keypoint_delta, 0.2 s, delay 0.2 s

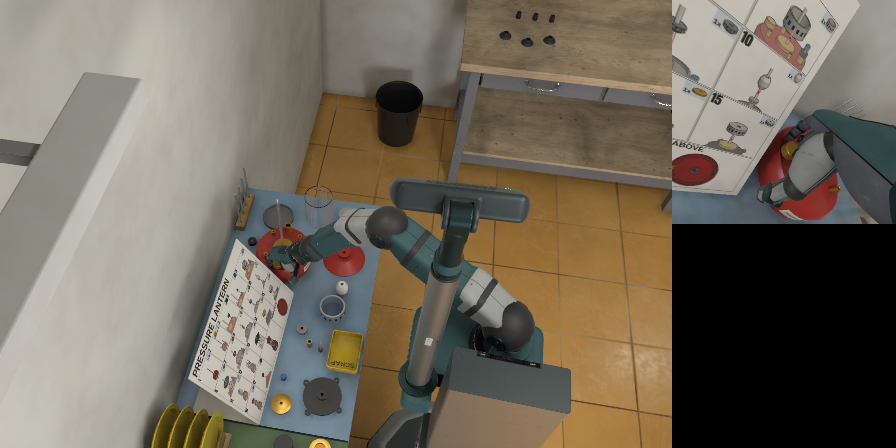R -167 1675 1019, 0 100 0, -81 0 58, 52, tips 15 3 124, 15 97 125, 6 43 74. Base. Camera 1763, 0 81 58, 100 0 0

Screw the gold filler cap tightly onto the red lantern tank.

R490499510503501513506500503t500500500i500494501m500500499 B500500500
